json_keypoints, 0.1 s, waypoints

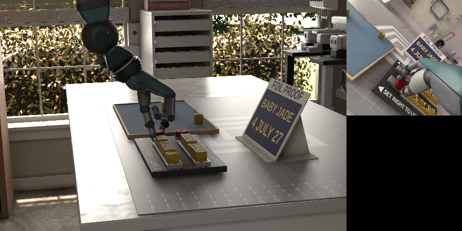R 79 -549 48, 0 0 -100, 1 -100 0, 0, tips 1 36 124, 30 59 125, 7 43 70. Base. Camera -1122 -360 348, 96 -18 -22, -19 -98 -2
{"arm": {"points": [79.2, -548.7, 167.5, 79.0, -538.7, 47.5, 79.2, -558.7, 47.5], "thumb": [1.1, 36.3, 124.5], "index": [29.6, 59.4, 125.3], "middle": [6.6, 43.4, 69.9]}, "base": [0.0, 0.0, 0.000]}

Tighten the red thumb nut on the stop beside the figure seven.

{"arm": {"points": [79.8, -549.0, 168.7, 79.1, -539.3, 48.7, 79.1, -559.3, 48.7], "thumb": [16.0, 43.5, 121.3], "index": [20.7, 51.0, 121.1], "middle": [6.6, 43.4, 69.0]}, "base": [-0.8, 0.0, 0.000]}
